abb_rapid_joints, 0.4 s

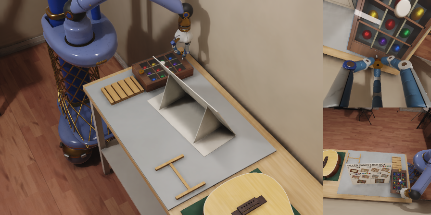R joints -34 47 24 80 -21 58 -109, 425 409 103, 0 -1 -100, -99 15 0, 19, tips 0 -15 146, 16 10 146, -16 9 147. Torso joints 531. Base. Camera 1755 -520 1441, -58 35 -73, 52 86 0
MoveAbsJ [-33.8,46.7,23.7,79.7,-20.8,58.4,-109.2], vmax, fine, tool0;
g_MoveTo 19.0;
Set_thumb [0.0,-15.5,145.9];
Set_index [15.8,9.6,145.9];
Set_middle [-16.0,9.4,146.6];
Set_torso [531.5];
Set_base [0.0,0.0,0.0];

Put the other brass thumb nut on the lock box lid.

MoveAbsJ [-33.5,46.9,23.6,80.8,-21.1,56.5,-109.0], vmax, fine, tool0;
g_MoveTo 4.3;
Set_thumb [0.0,-4.0,139.8];
Set_index [1.6,1.3,138.2];
Set_middle [0.2,-0.2,137.5];
Set_base [0.1,0.2,0.0];
